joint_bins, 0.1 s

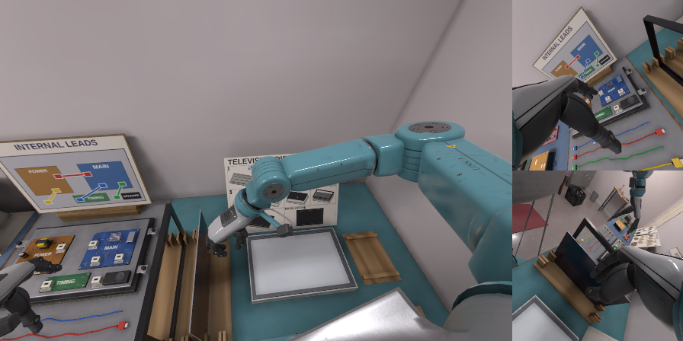R joints 73 40 -96 116 75 -46 -9, 335 -50 258, -1 -4 -100, 8 100 -4, 20, tips 15 29 125, 23 64 126, 6 64 125. L joints -10 43 4 127 32 -74 23, 375 347 246, 0 0 -100, -100 0 0, 96, tips 15 12 123, 21 -106 124, 4 -106 125. Torso joints 511. Base. Head -20 45. Camera 96 -28 751, 67 -25 -70, -35 -94 0

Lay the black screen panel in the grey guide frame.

124 115 131 117 118 127 143 53 128 128 128 128 128 128 128 128 128 128 128 128 128 128 128 128 255 128 128 128 128 128 128 128 128 128 128 128 128 128 128 128
